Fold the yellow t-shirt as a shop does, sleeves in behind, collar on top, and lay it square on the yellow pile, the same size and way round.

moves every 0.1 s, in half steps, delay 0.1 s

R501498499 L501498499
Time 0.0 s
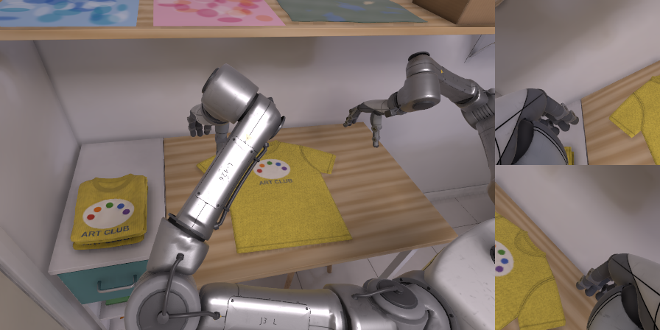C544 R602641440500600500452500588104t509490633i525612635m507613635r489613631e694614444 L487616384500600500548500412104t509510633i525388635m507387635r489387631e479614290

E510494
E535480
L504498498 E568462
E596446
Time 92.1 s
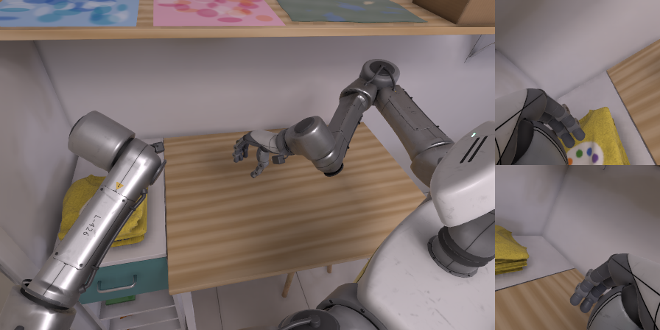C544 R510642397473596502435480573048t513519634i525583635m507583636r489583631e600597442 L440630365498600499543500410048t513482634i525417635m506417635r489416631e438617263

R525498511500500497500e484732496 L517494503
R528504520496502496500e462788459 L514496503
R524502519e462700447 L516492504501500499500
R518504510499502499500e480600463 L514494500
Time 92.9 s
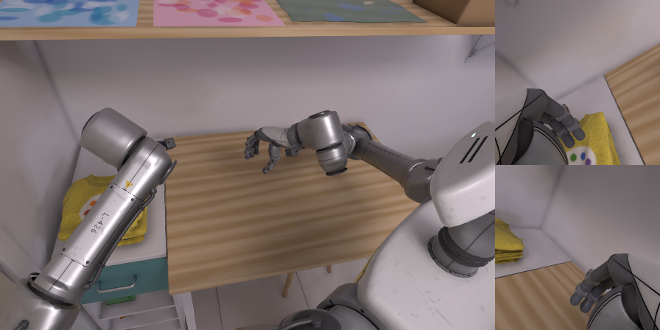C544 R517642401476597501434483573048t513519634i525583635m507583636r489583631e596647436 L444628366500600500544500410048t513482634i525417635m506417635r489416631e438616265

hold
R500498506500498500500t500499500i500501500m500501500r500501500e514494509 L501492499500496500500t500501500i500498500m500498500r500499500
R498496513500496500500t499496500i500504500m500504500r500504500e523484514 L500484497500492500500t499505500i500495500m500495500r500495500
R496494521500494500500t499493500i500508500m500508500r500508500e532480519 L500478497500490500500t499508500i500492500m500492500r500492500
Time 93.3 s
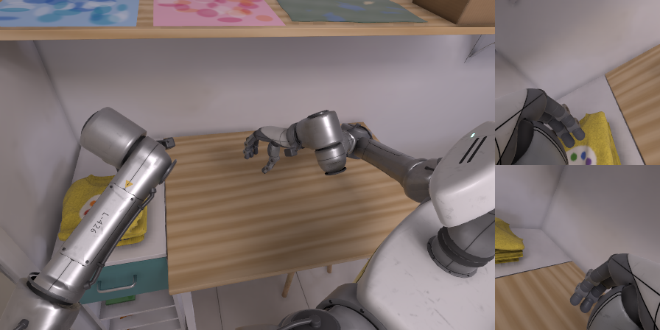C544 R517642401476597501433483572049t513518634i525583635m507583636r489584631e597646436 L444628366500600500545500411050t513482634i525416635m506416635r489416631e438616265

R493492524497492500500t498490500i500510500m500510500r500510500e535478519 L500476494500490500500t498510500i500490500m500490500r500489500
R490492527497490500500t498489500i500511500m500511500r500511500e539468520 L500474494500490500500t498511500i500489500m500489500r500489500
R488492528497490500500t498489500i500511500m500511500r500511500e539462520 L497472494500488500500t498511500i500489500m500489500r500489500
R487492532497490500500t498489500i500511500m500511500r500511500e539474517 L497470494499486501500t498511500i500489500m500489500r500489500
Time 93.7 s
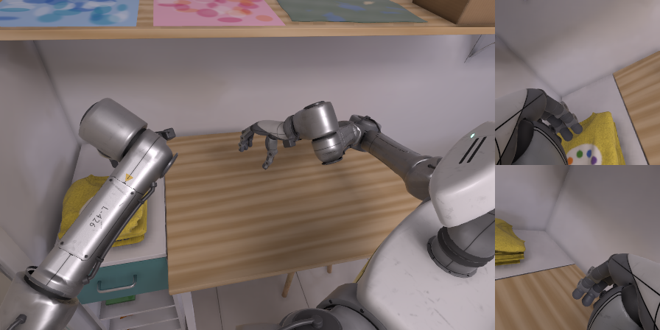C544 R514641406477597498429484568072t511507634i525595636m507595636r489596632e603641440 L443623365500600500552500414074t511494634i525404636m506404636r489403632e438614266

R487490535497490503500t498489499i500510500m500511500r500511500e531488509 L497470494499486501500t498511499i500491500m500489500r500489500
R487492532497490503500t498489499i500510500m500511500r500510500 L499470493500486500500t498510499i500490500m500489500r500489500
R488492531497490500500i500504500m500508499r500508500 L499470493500486500500t499507499i500495500
R488492528497490500500t499496499i500504499 L497472494500488500500i500496499
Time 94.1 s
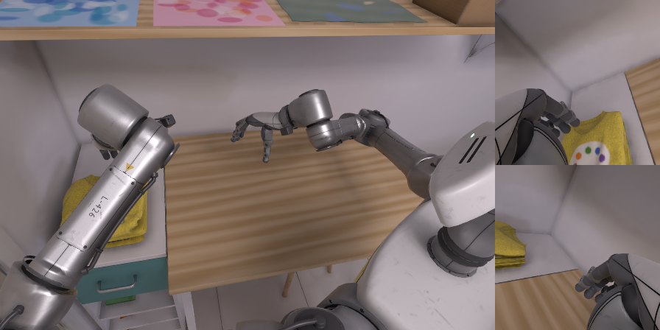C544 R511640413477597494424486563101t509492634i525610635m507610636r489610632e609636442 L442617364500600500560500420102t509508634i525390635m506390636r489389632e438610267

R490492527499492501500 L497476494500488500500i500498500
R491494523499492501500m500501500 L499478496500490500500
R494496517499494501500 L500482497499492501500
R496496510 L501488499
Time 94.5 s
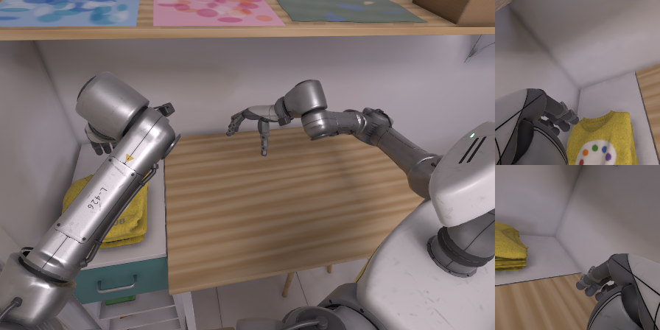C544 R509639418478597491420487558104t509490633i525612635m507613635r489613632e611636443 L441613363500600500566500425104t509510633i525387635m506388636r489387632e438607269

hold
R501498499 L503498497
hold
hold
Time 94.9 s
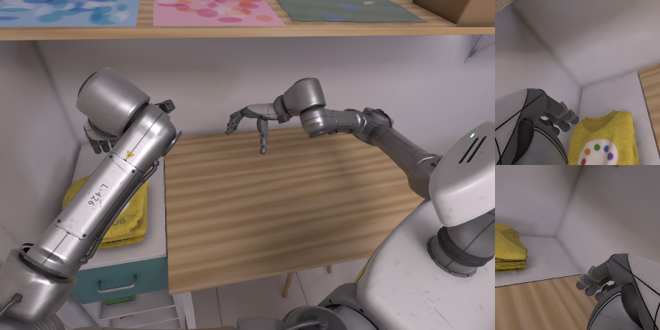C544 R508639419477597491420487558104t509490633i525612635m507613635r488613632e611636443 L441612363500600499567500426104t509510633i525387635m506388636r489387632e438606270

hold
R473514496501486501500
R443530491501474504500
R427540491501468504500
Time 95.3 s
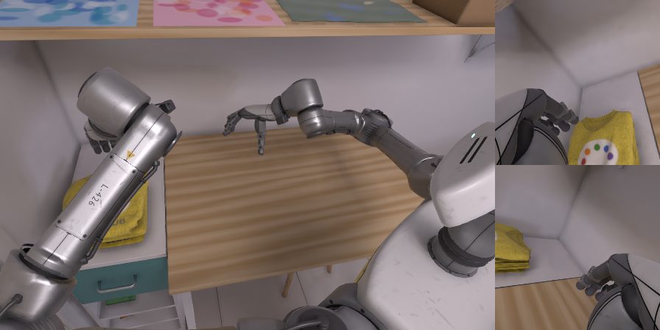C544 R505641419477597490416486553104t509490633i525612635m507613635r489613632e611636443 L441612363500600499567500426104t509510633i525387635m506388636r489387632e438606269

R428540490501468504500
R431542490501470504500
R436542490501470507500
R439542490501470507500
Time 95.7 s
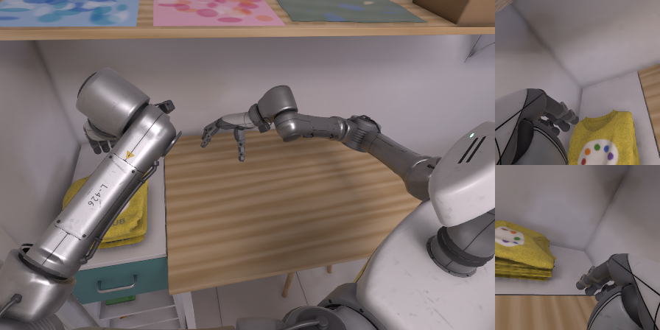C544 R490649417478597486407484533104t509490633i525612635m507613635r489613632e603641440 L441612363500600499567500426104t509510633i525387635m506388636r489387632e438606269

R441542491501470507500
R442544490501472504500
R446544488501472504500
R449542488500474506500
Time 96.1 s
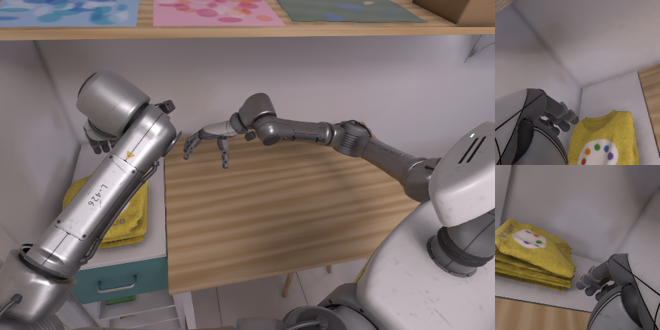C544 R477659414479596482403481513104t509490633i525612635m507613635r489613632e596645437 L441612363500600499567500426104t509510633i525387635m506388636r489387632e438606269

R453544490500474506500
R458544491501476504500
R462544493501476504500
R465542493501478504500
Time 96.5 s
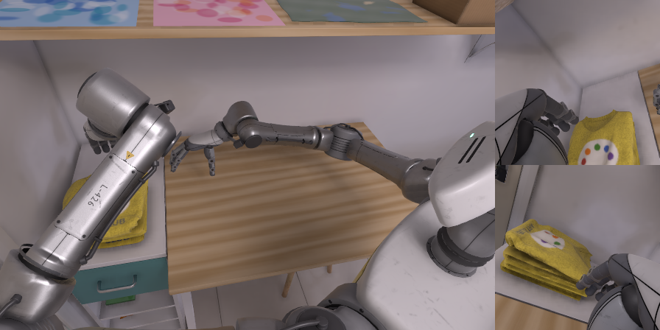C544 R468668412480596479402479495104t509490633i525612635m507613635r489613632e588646433 L441612363500600499567500426104t509510633i525387635m506388636r489387632e438606269

R466540491501482504500
R468534490501488504500
R468528493
R468522493
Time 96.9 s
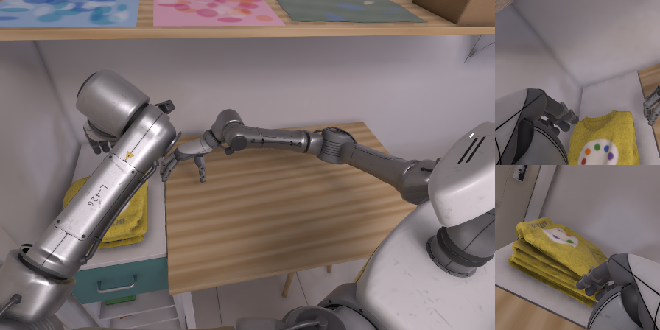C544 R460676411481595477404477484104t509490633i525612635m507613635r489613632e581648430 L441612363500600499567500426104t509510633i525387635m506388636r489387632e438606269

R469516491
R473508493
R476500493
R480498494
